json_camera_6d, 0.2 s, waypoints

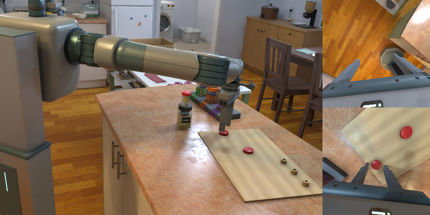R 273 78 1459, -6 92 38, -52 30 -80, 56. L -578 -379 1768, -5 92 38, 91 20 -36, 128. Base. Camera 668, 5 -92 -39
{"right": {"position": [0.273, 0.078, 1.459], "rotation": [0.854, 0.242, -0.460, -0.517, 0.297, -0.803], "gripper": 0.056}, "left": {"position": [-0.578, -0.379, 1.768], "rotation": [0.412, -0.331, 0.849, 0.909, 0.203, -0.363], "gripper": 0.128}, "base": [0.000, 0.000, 0.000]}

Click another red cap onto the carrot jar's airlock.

{"right": {"position": [0.273, 0.084, 1.459], "rotation": [0.854, 0.241, -0.461, -0.517, 0.299, -0.802], "gripper": 0.056}, "left": {"position": [-0.578, -0.379, 1.768], "rotation": [0.412, -0.330, 0.849, 0.910, 0.202, -0.363], "gripper": 0.128}, "base": [0.000, 0.000, 0.000]}
